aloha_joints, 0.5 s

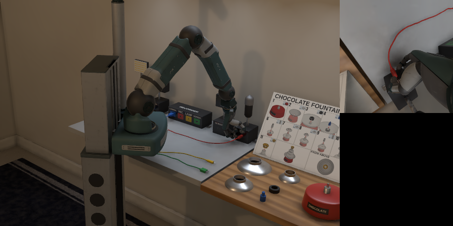R joints -43 40 108 16 -125, 481 342 42, 74 1 -67, -64 30 -71, 15, tips 17 26 106, 17 68 108, 7 44 74. Torso joints 602. Base. Camera 355 -1684 946, -10 92 -37, 99 11 1
[-0.750, 0.700, 1.878, 0.277, -2.174, 0.15, 0.017, 0.026, 0.106, 0.017, 0.068, 0.108, 0.007, 0.044, 0.074, 0.602, 0.000, 0.000, 0.000]

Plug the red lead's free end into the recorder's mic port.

[-0.838, 0.556, 1.961, 0.302, -1.940, 0.15, 0.017, 0.026, 0.106, 0.017, 0.068, 0.108, 0.007, 0.044, 0.074, 0.602, 0.000, 0.000, 0.000]
